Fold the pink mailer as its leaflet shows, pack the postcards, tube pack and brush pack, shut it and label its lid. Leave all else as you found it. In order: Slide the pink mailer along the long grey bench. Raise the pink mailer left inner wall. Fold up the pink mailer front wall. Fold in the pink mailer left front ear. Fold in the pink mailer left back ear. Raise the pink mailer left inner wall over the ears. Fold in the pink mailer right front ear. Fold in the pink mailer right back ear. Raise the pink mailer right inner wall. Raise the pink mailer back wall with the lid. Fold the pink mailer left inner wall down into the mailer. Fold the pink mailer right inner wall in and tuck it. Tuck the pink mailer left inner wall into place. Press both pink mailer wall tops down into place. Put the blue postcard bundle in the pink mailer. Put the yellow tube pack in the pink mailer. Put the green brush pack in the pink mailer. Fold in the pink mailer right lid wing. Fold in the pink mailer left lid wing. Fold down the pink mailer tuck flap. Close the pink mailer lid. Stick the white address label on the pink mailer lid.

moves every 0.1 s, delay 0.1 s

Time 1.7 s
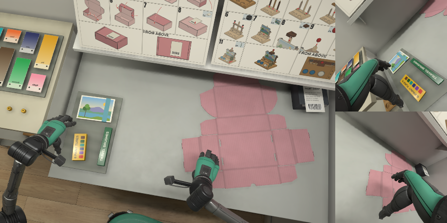C573 R530771276500600499534501594096t515488623i521606624m504606625r487607622l472604602e586750205 L408762305500600500466501406096t515512623i521394624m504394625r487393622l472396602e364770230

hold
R500497500e501495499 L500497500
R500490499e501483497 L500490499e501492500
R500480499501500500500e501471493 L499481498501500500500e501484498
R499474498e500464492 L499474498e501477498
R499471498e499463493 L499471498e499473499
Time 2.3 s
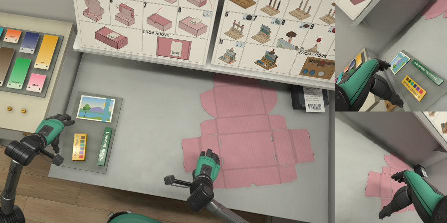C573 R530765276500600500534500594096t515488623i521606624m504606625r487607622l472604602e587744204 L408757305500600501466501406096t515512623i521394624m504394625r487393622l472396602e364766230

R500474499e498468494 L500475500e499474499
R501479501e498472494 L501479501e499477497
R501482501e498474494 L501481501e500478496
R500480500e497473494 L500479500e500477496
R500478499e497472494 L500478500e500476497
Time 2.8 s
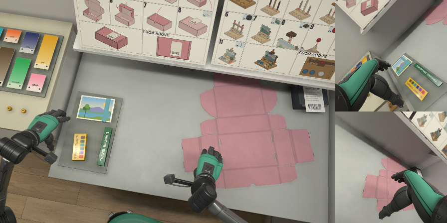C573 R530752276500600500534500594096t515488623i521606624m504606625r487607622l472604602e586727200 L408744304500600501466501406096t515512623i521394624m504394625r487393622l472396602e363753230

R500478500e497471495 L500478500e499475497
R500480501e498473495 L500481500e499477497
R500483501e498475495 L500484501e500480496
R500490500499500500500e498479495 L500490501499500500500e501484495
R501497500e499488497
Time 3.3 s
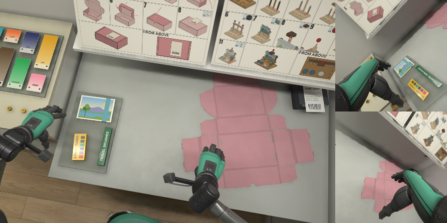C573 R529742276500600500534500594096t515488623i521606624m504606625r487607622l472604602e584713197 L408734305500600501466501406096t515512623i521394624m504394625r487393622l472396602e363741228

hold
L501501500
hold
hold
B499499499
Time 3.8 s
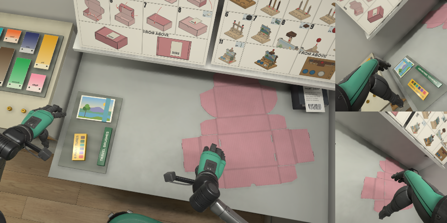C573 R530743276500600499534501594096t515488623i521606624m504606625r487607622l472604602e584710197 L408734305500600500466500406096t515512623i521394624m504394625r487393622l472396602e363739227

B495493494
B488484487
B483476481
B483476480
B488482486
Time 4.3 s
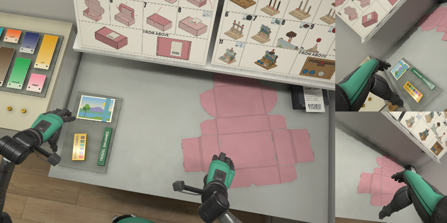C573 R536743269501600499537501593096t515488623i521606624m504606625r487607622l472604602e589710187 L416735302501600500463500407096t515512623i521394624m504394625r487393622l472396602e369739225

hold
hold
hold
hold
hold
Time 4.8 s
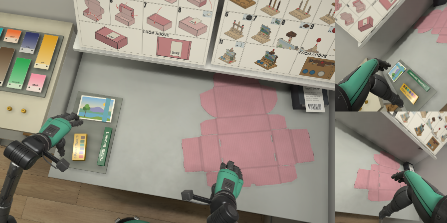C573 R542743263500600499539501592096t515488623i521606624m504606625r487607622l472604602e592710180 L422735299501600500461500408096t515512623i521394624m504394625r487393622l472396602e374738223

R503498496
hold
hold
hold
hold
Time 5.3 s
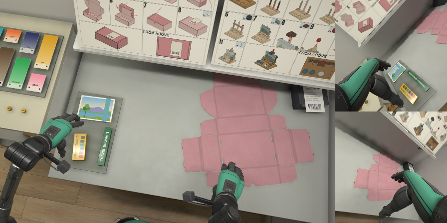C573 R542742262500600499540501592096t515488623i521606624m504606625r487607622l472604602e592710180 L423734298500600500460500408096t515512623i521394624m504394625r487393622l472396602e374738223

hold
Li499500500m500504500
Li498500500m500524497r500516501l500505502
Li496500500m501550480r500543492l502529507
Li495500500m502554456r502561465l506557491
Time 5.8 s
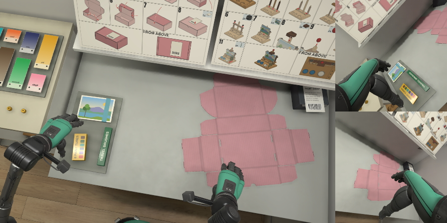C573 R542742262500600499540501592096t515488623i521606624m504606625r487607622l472604602e592710180 L423734298500600500460500408094t515512623i520394624m504411624r487404623l472400604e374738223

Lm502532457r503546448l507557463
Lm501511475l504531455
Ll500507469
Lm500501495l500500490
Lr500499496l501499495
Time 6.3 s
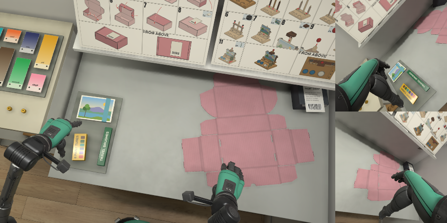C573 R542742262500600499540501592096t515488623i521606624m504606625r487607622l472604602e592710180 L423734298500600500460500408071t515512623i515396624m506456578r490460570l478462564e374738223

Ri499500500m500496500
Ri497500500m500476497r500484501l500495502 Lr500500498l501500498
Ri496500500m501450480r500456492l502471507 Lr500500499
Ri495500500m502446456r502439465l506443491
Rm502468457r503454448l507443463
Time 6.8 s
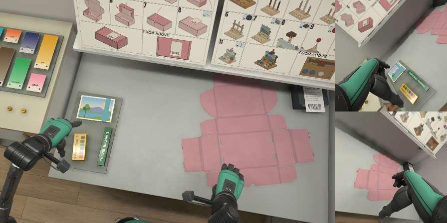C573 R542742262500600499540501592082t515488623i518605624m505565613r487572618l473584609e592710180 L423734298500600500460500408071t515512623i515396624m506456574r490460567l479461560e374738223

Rm501489475l504469455 Ll500499500
Rl500493469
Rm500499495l500500490
Rr500501496l501501495
Rr500501496
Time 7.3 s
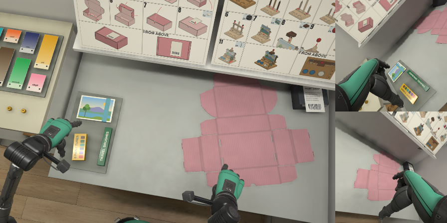C573 R542742262500600499540501592072t515488623i515605624m506544577r490539570l478538562e592710180 L423734298500600500460500408071t515512623i515396624m506456574r490460566l479461559e374738223

Rr500500498l501500498
Rr500500499
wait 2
R497501500500500502500l500501500
R493503500499500506500
R487506500498500510500
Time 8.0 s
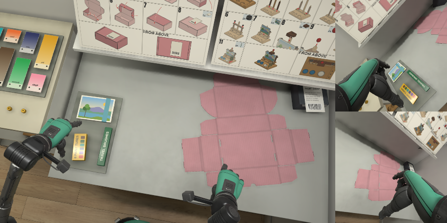C573 R542742262499600499540501592072t515488623i515605624m506544574r490540566l479539559e592710180 L423734298500600500460500408071t515512623i515396624m506456574r490460566l479461559e374738223

R481508500497500514500e499505501
R475509499496500519500e499506500
R470507499495500524500e499508499
R464504499495502529500e499511498
R461500499493504534500e499513498
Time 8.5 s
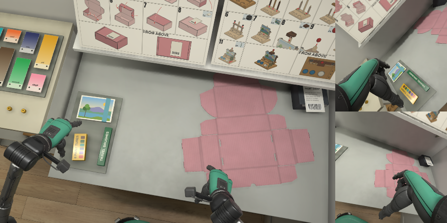C573 R528746262466594492536521591072t515488623i515605624m506544574r490540566l479539559e592713180 L423734298500600500460500408071t515512623i515396624m506456574r490460566l479461559e374738223

R459494499491506538500e498515498
R459486502490508542500e498516497
R461477505488510546500e497517497
R468468510486513549500e497519496
R478461516484516552500e496520495
